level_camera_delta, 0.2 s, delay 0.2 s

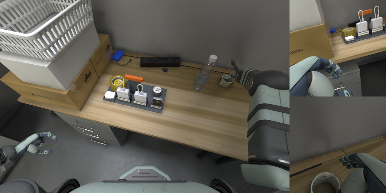R 530 596 547, -15 82 56, 97 1 25, 81, tips 12 -18 99, 18 97 100, 3 97 101, -10 98 98. L -400 586 143, 57 82 0, -2 1 -100, 35, tips 13 -16 104, 20 -63 105, 5 -63 105, -8 -34 55. Base. Head 0 56. Camera 1423, 0 83 56, 100 0 0

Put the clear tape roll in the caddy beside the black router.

R500506501t500500499i500500500m500500500r500500500 L501500501500500500499t500500500i500499500m500500500r500500500 B500500500 E500499
